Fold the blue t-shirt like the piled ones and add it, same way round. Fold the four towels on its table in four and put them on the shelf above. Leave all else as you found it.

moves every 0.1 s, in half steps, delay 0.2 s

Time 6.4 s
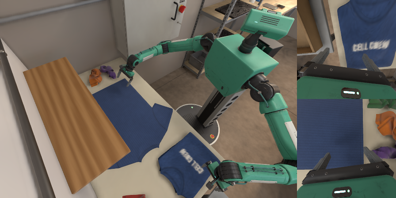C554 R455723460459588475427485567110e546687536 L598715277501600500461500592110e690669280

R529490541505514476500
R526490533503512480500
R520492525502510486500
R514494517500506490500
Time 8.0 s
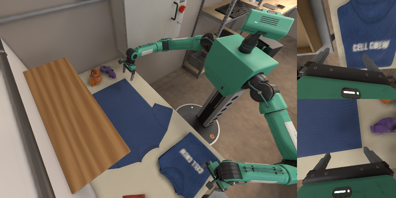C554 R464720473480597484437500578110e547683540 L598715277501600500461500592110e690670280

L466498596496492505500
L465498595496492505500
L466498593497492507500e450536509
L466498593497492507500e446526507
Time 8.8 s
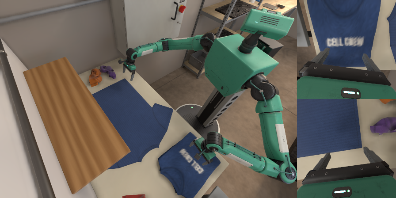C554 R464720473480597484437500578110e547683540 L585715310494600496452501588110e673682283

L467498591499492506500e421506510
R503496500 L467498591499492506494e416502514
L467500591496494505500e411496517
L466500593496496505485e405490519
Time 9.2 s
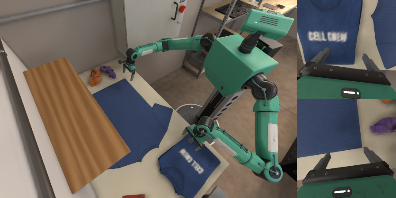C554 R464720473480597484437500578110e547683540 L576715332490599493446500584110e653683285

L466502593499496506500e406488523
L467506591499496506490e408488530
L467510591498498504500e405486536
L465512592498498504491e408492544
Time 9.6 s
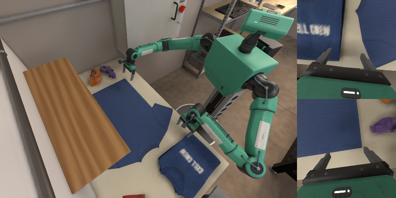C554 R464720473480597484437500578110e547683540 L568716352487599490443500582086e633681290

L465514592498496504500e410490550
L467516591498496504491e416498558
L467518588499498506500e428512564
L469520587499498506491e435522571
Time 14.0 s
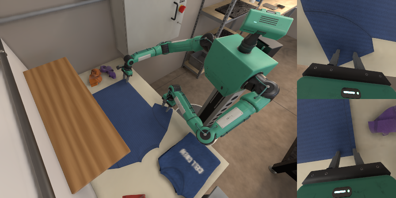C554 R457743480480597484438501578041e548689537 L546742403480597484438500578043e595689327

R502502499 L502502499
R503502498 L502502499
L502500499
hold
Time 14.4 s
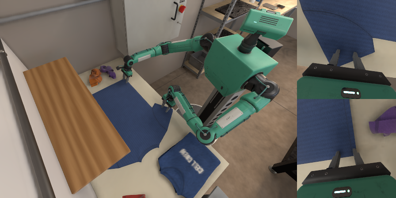C554 R456743480480597484438500578041e548689536 L546743403480597484438500578043e595689327

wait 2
L502502499
R502502499 L500504497
L500504497
R503504498 L502504499
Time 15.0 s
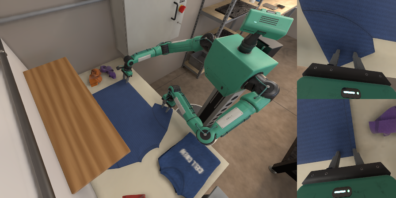C554 R456743480480597484438500578041e548689536 L546743403480597484438500578043e595689327

L502504499500498500497
L500504500500498500496
R502504499500500500500 L499504498500500500490
R503504498500500500493 L500504497500500500496
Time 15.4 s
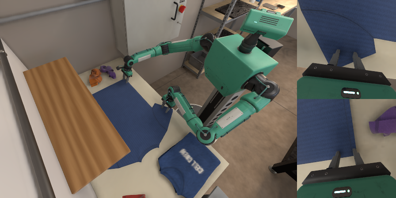C554 R456743480480597484438500578041e548689536 L546744403480597484437500578042e596690327

L503504498500500500504
R503504498500500500495 L503504498500500500497
R505504496 L502504499
R505504496500500500494 L502504499500500500494
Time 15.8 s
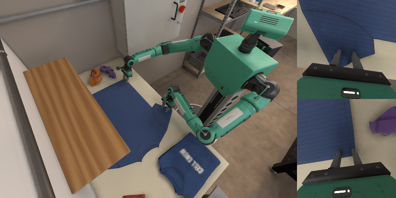C554 R456743480480597484438500578030e548689536 L546745403480597484437500578036e596690327

R505504496
R505504496499500498495 L502504499500500500495
R505504496
R505504496500500500494 L503504498500500500494
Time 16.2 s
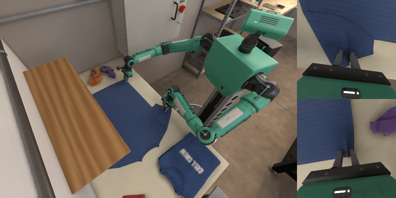C554 R457743479479597484438500578024e548690536 L546745403480597484437500578024e596690327

hold
R505506496500500500495 L503504498500500500495
R505504496
R505504496502500499497 L502504499500500500497
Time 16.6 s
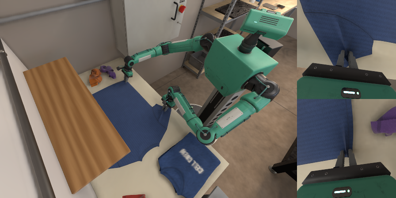C554 R457743479479596484438500578014e548690536 L546745403480597484437500578014e596690327

R505506496
hold
R505504496
L502506499
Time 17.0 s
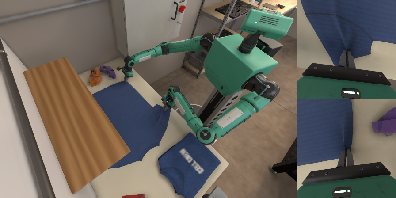C554 R457743478479597484438500578005e548690536 L546745403480597484437500578004e596690327

R503506498
L502504499
hold
R504504499
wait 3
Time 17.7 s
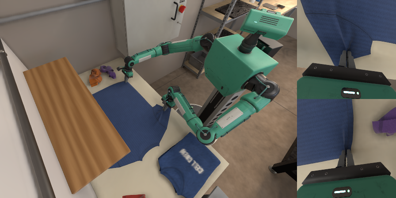C554 R458743478480597484438500578005e548690536 L546745403480597484437500578004e596690327

R502494499499500498500 L499484496
R502486499 L497464492
R499476498 L493450490
R498472497 L493448490
R496472495502500499500 L489452488502502499500
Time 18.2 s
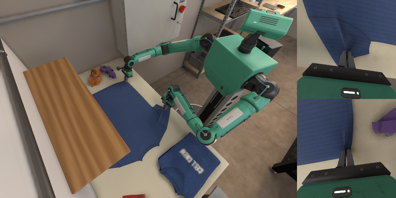C554 R457741478480597484438501578005e548689536 L544739401480597484437500578004e595687326

R495476494502500496500 L485456486504502495500e490472490
R494478492504500495500 L481458484504500495500
R491478491504500495500 L480460482504498495500
R489480491506500495500 L479462481504500495500
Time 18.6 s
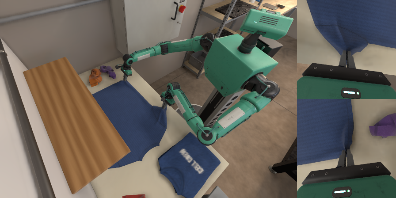C554 R456736477483597485438501578005e545687534 L541729399482597486438500578004e593682324

R487480489506500495500 L476464478504500495500
R486482488504500495500 L474466477504500495500
R487482489504500495500 L474468477504500495500
R488484487505500496500 L472470475505500496500
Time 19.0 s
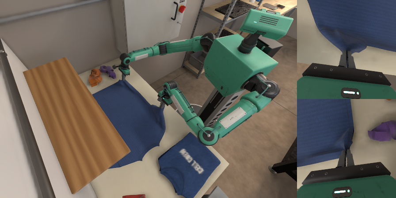C554 R453733475487598488438501578005e541685528 L535722394486598489438500578004e592678322

R485484486505500496500 L471474474505500496500
R485486486505500494500 L468474473505500494500
R485486486505500494500 L468478473505500494500
R484488485506500495500 L468480473504500495500e492478499
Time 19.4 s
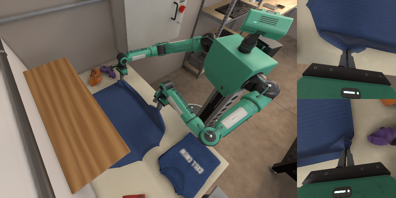C554 R449730472491599492438501578005e536683521 L528716389490599492438500578004e591674321

R484488485506500495500 L468480473504500495500
R484488485504500495500 L468480473504500495500
R485490486504500495500 L468484473504500495500
R484492485505500496500 L466486470505500496500
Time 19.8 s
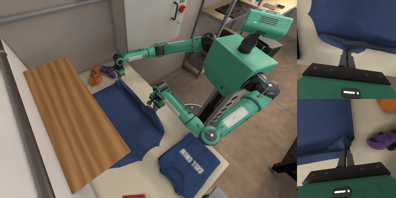C554 R445728469495600495438501578005e532679513 L521712383495600495438500578004e589670321

R483492483505500496500 L466488470506500495500
R483492483505500496500 L466490470504500495500
R486494483504500495500 L468492473504500495500
R493494490503500498500 L480494482
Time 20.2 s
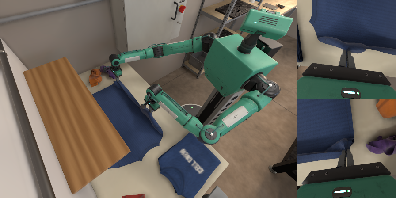C554 R441727465499600498438501578005e528675503 L513710377499600499438500578004e588667322

hold
hold
R504496502500500500500
hold
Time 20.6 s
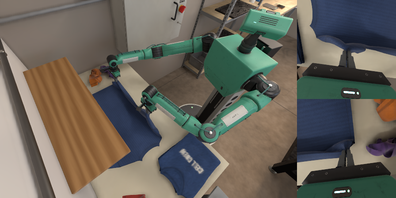C554 R440726464500600500438500578005e527673500 L510709375500600500438500578004e587666323

R503498498 L503500498
hold
hold
hold
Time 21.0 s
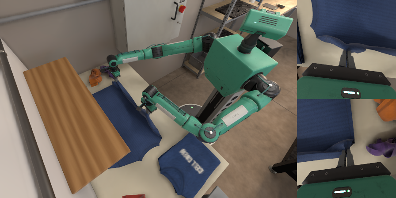C554 R440727464500600500438501578005e527673499 L510710375500600500438500578004e587667323

hold
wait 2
R506496501
R508496501 L504498502 B501500500
R508498501 L507498503 B502501500
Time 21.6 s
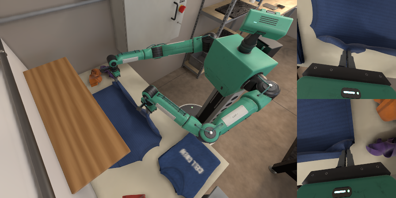C554 R440727464500600500438500578005e527673500 L510710375500600500438500578004e587667323

R507498503 L507498503 B503501500
R510498503 L508498501 B504501500
R511496505 L511498505 B505501500
R513498508 L512498506 B505502500
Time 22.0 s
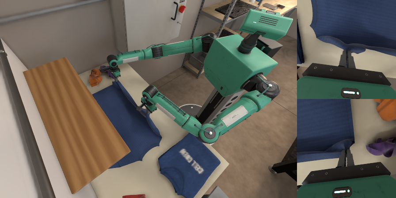C554 R440727464500600500438500578005e527674500 L510710375500600500438500578004e586667322

R514496509 L513498508 B506502500
R516496508 L516498508 B507502500
R516498508 L516498508 B508502500
R515498511 L514500509 B508503500
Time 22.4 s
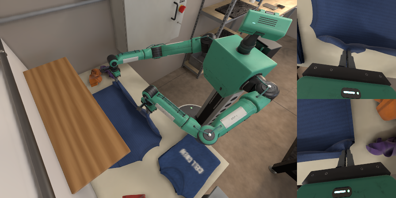C554 R440726464500600500438500578005e526676503 L511709375500600500438500578004e585668320

R518496512 L518498512 B509503500
R521496512 L521498512 B510503500
R521498515 L519498513e500498500 B511503500
R519498513 L521498515 B511503500
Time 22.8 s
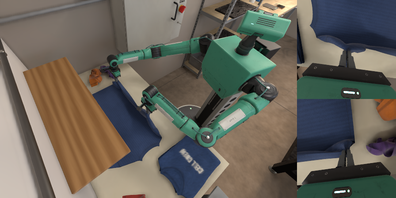C554 R440727465500600500438500578005e525678506 L511710375500600500438500578004e582669317

R522498514 L522498514 B512503501
R524496517 L523498515 B512504501
R524496517 L523498515 B513504500
R526498518 L526498518 B514504500
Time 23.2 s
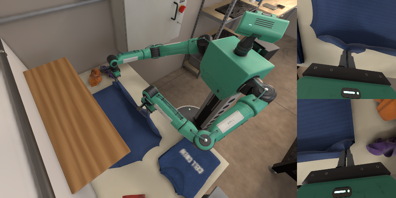C554 R440727464500600500437500578005e523679508 L511710375500600500438500578004e579669313

R526496518 L526498518 B514504500
R526498518 L526498518 B514504500
R527496517 L528498519 B515504500
R528498519e513500528 L528498519 B516505500
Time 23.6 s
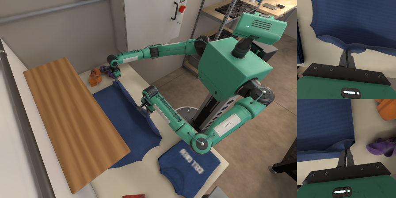C554 R440727464500600500437500578005e521681511 L511710375500600500438500578004e574671309

R528498519 L528500519 B516505500
R530498521 L528498519 B516505500
R530496521 L530498521 B516505500
R531496522 L528498522 B516505500
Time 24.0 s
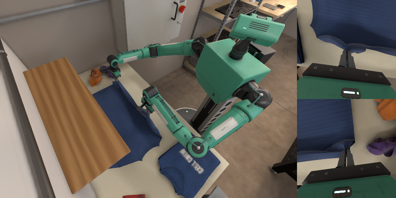C554 R440727464500600500437500578005e520681514 L511710375500600500437500578004e569673305

R531496522 L531498522 B517505500
R530498521 L530498521 B517505500
R528498522 L530500521 B517505500
R530498521 L531500522e498502504 B517505501
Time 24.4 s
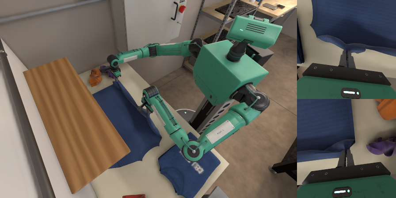C554 R441726464500600500438500578005e518681516 L511709375500600500438500578004e564674301

R531496522 L531498522 B517505501
R531498522 L530496521 B517505500
R531496522 L531498522 B517505500
R531498522 L531498522 B517505500
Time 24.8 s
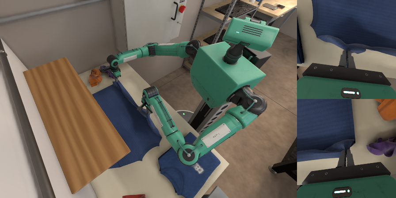C554 R440727464500600500437500578005e517681518 L511710375500600500437500578004e558675297

R530498521 L530498521 B516505500
R528496522499500498500 L528498519 B516505500
R530496521 L528498519 B516504500
R527496520 L527500520 B516504500
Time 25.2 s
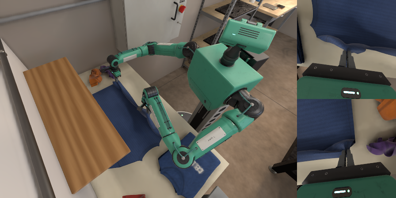C554 R441727464500600500437500578005e516680520 L511710375500600500437500578004e553677295

R526500518 L527500520 B515504500
R526498518 L528498519 B515505500
R528496519 L527498517 B515505500
R527496517 L524498517 B514504500
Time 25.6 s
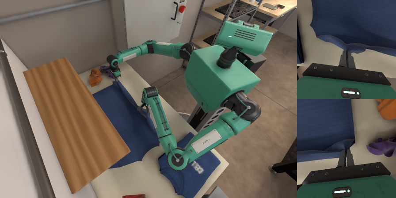C554 R440727464501600499437501578005e515677521 L511710375500600500437500578004e546679293

R524498517 L524498517 B513504500
R523498518 L523498518 B513504500
R523496515 L523498515 B513504500
R522496514 L522500514 B512503500
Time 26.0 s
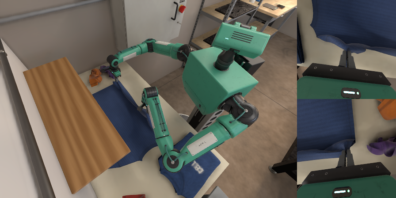C554 R441727464501600499437501578005e514673522 L511709375500600500437500578004e541680291

R519498513 L519500513 B511503500
R519498513 L519498513 B510503501
R519496513 L519496513 B510503500
R517496510 L517498510 B509503500
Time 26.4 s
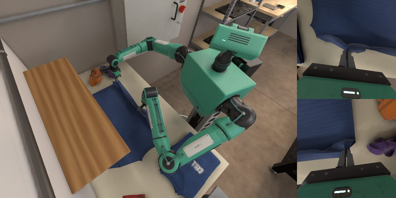C554 R440727464501600499437501578005e513670523 L511710375500600500437500578004e536681290

R515498511 L514498509 B508502500
R514498509 L516498508 B507502500
R514496509 L516498508 B507502500
R512496506 L512500506 B506502500
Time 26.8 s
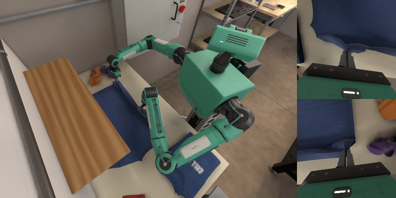C554 R441727464501600499437501578005e513666524 L511709375500600500437500578004e533682290

R511498505 L511498505 B505501500
R509500506 L509498506 B504501500
R509498506 L509498506 B504501500
R507496503
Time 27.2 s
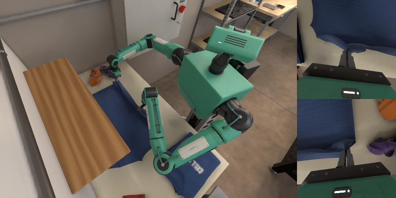C554 R441727464501600499437501578005e512665524 L511709375500600500437500578004e531683289

R504496499 L504498499 B502501500
hold
hold
L503500500
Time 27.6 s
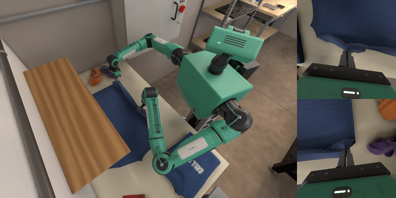C554 R440727464501600499437501578005e512663523 L511709375500600500437500578004e530683289

hold
hold
hold
hold
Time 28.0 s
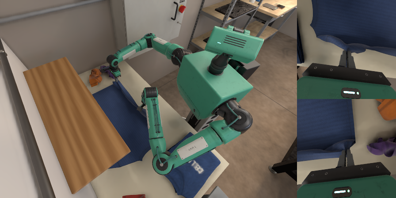C554 R440727464501600499437501578005e512663523 L511710375500600500437500578004e530683289

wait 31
R502498499 L500500497
R496500495503500498500 L490508490504500495500e502488482
R490500490507500493500 L482516481509500491500e503474466
R486502488509500491500 L474520477509500489500e504468460
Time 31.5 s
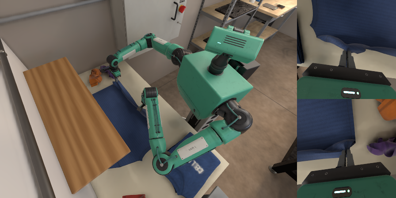C554 R440727464501600500437501578005e511665523 L510710375502600501437500578004e530682288

R486504488509500491500 L474520477509500489500e504472468
R487504489509500491500 L474520477509500489500e508488474
R489504488509500491500 L476520478510500490500
R489504488507500493500 L476520478510500490500
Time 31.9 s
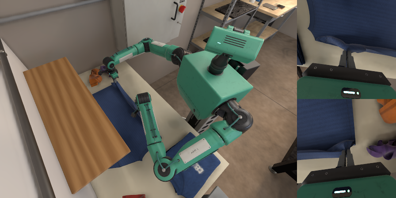C554 R437728462508600505437501578005e507670518 L505715370509599507437500578004e531677282

R489504488507500493500 L476520478510500490500
R489504488509500491500 L475520479509500489500
R489506488509500491500 L475522479507500490500
R490506490509500491500 L478522479507500490500
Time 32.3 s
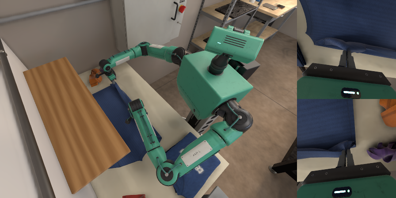C554 R434729459515598512437500578005e500677509 L499720365518597515438500578004e535680277

R489506491509500491500 L478522479510500490500
R490508490507500493500 L478522479510500490500
R492508489507500493500e475506469 L476524478509500489500
R490508490507500493500e473498470 L478524479509500489500
